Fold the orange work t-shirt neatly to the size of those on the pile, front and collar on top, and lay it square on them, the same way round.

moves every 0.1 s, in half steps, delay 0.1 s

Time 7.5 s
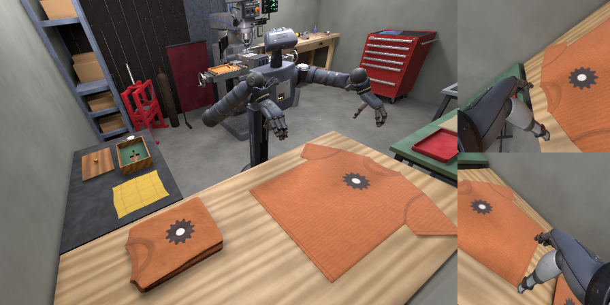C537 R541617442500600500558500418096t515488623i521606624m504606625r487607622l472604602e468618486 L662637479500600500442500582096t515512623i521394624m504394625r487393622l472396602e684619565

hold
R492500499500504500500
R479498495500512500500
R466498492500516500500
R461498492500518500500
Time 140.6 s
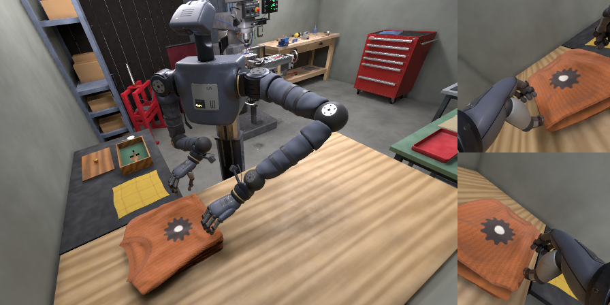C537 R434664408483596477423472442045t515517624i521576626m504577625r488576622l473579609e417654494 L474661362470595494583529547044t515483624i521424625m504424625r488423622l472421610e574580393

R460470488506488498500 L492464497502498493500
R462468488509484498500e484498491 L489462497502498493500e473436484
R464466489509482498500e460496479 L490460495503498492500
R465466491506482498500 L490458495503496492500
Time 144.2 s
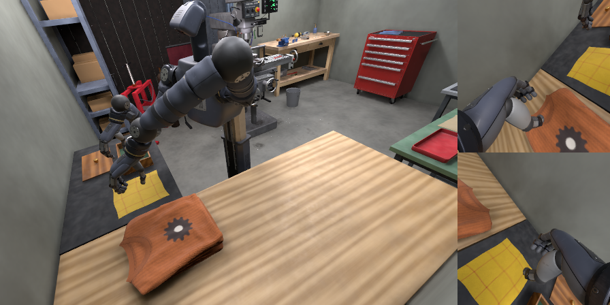C537 R362627441500600500436500423045t515517624i521576626m504577625r488576622l473579609e378639509 L407617376501600501599499517044t515483624i521424625m504424625r488423622l472421610e502528373

B500500460
B500500473
R503500497 L503500497 B500500487
L504500496
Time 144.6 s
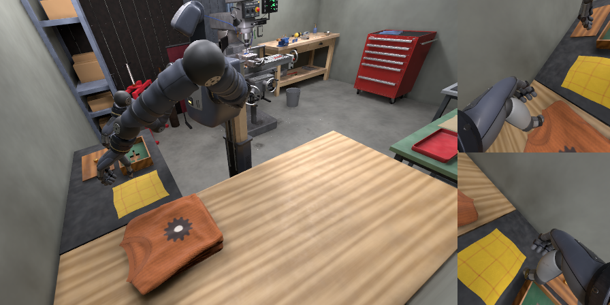C537 R357627454500600500428500430045t515517624i521576626m504577625r488576622l473579609e381639522 L394617385501600500600499506044t515483624i521424625m504424625r488423622l472421610e486528371

hold
hold
hold
R500500500
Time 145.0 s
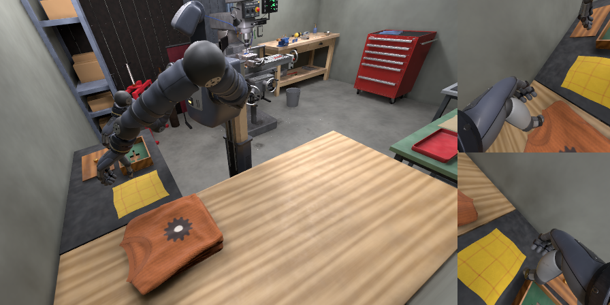C537 R357627453500600500428500431045t515517624i521576626m504577625r488576622l473579609e381639522 L395617384500600501600500506044t515483624i521424625m504424625r488423622l472421610e486528371

hold
hold
R510496472499502499500t500502500i500497500m500499500r500498500l500498500 L507500481501496501500t500498500i500501500m500501500r500502500e518516487
R522494446497506500500t500504500l500497500 L514502461501490501500t500496500i500502500r500503500l500502500e534532475
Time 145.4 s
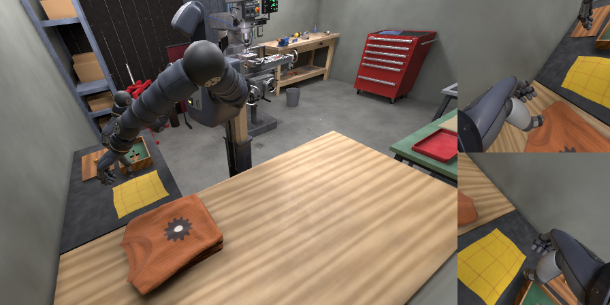C537 R357627453500600500428500431045t515517624i521576626m504577625r488576622l473579609e381639522 L395617384500600501600500506044t515482624i521424625m504424625r488423622l472421610e486528371

R527494434497506500500t501515498i500492499m500496500 L517504450503490500500t501486498i500507499m500503499e540540473
R527494431497506500500t500504500i500497500m500499500 L519504449504490502500t500496500i500502500m500501500e540540475
R525492435497506500500t499498500i500501500m500499500e500486446 L517502453503488503500t500503500m500501500e538538477
R523492439496506498500e484476458 L515500457501488501500e537538481
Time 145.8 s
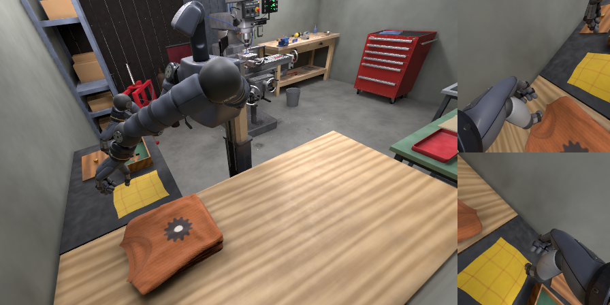C537 R363626438500600498425499434032t516525624i521570625m504574625r488575622l473576609e382638510 L398618373499600503599501515032t515474624i521428625m504426625r488426622l472423610e494536366

R523492439496506498500e472468466 L515502457501490501500e534538484
R525494438496506498500e472464466 L514502455501490501500e532538485
R524494436496506498500e474462464 L515502454503490500500e529536488
R524494436499506499500e474460462 L517504453503490500500e529536490
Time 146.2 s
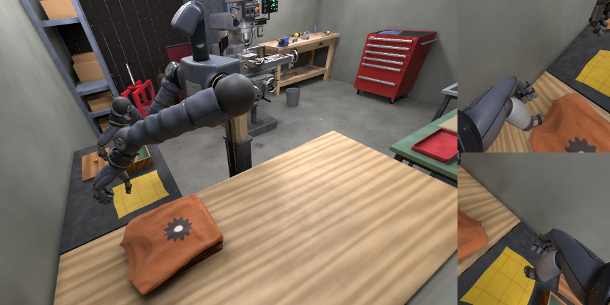C537 R369624423501600496421498438038t515521624i521573625m504574625r488575622l473576609e376630499 L402618363498600504597501524038t515480624i521427625m504426625r488426622l472423610e503546361

R524492436497506500500e477458459 L515502454503488503500e527534492
R525492438496506498500e481456461 L515500454503488503500e526530496
R525494438496504498500e483454459 L517502456501490501500e521522497
R525494438496504498500e487452458 L517502456501490501500
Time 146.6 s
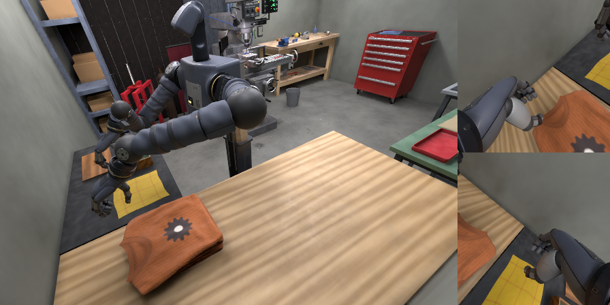C537 R374623410502600494419498441038t515521624i521573625m504574625r488575622l473576609e372622492 L405618353496600506595502531038t515480624i521427625m504426625r488426622l472423610e508552360

R525492438496506498500e491450454 L515502454501490501500
R525492438496506498500e494448454 L515502454501490501500
R522494438496506498500e497448454 L515502454503488500500
R524492436496506498500e501444453 L515500454504488502500
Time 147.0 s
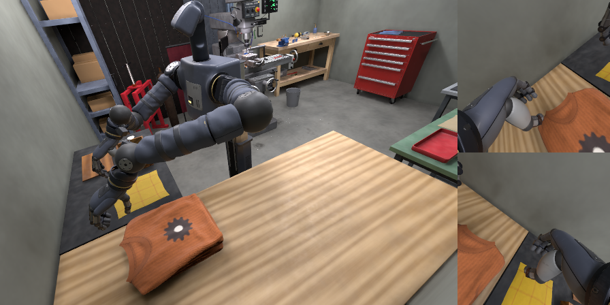C537 R379622396503600492417497445038t515521624i521573625m504574625r488575622l473576609e370611482 L408619343494600507592503538038t515480624i521427625m504426625r488426622l472423610e511554360

R525492438496506498500e507444454 L514502455503490503500
R525492438497506500500e517452453 L517502456501490501500
R525494438497506500500e523454453 L517502456501490501500
R523494442496504498500e521452457 L515500457501490501500
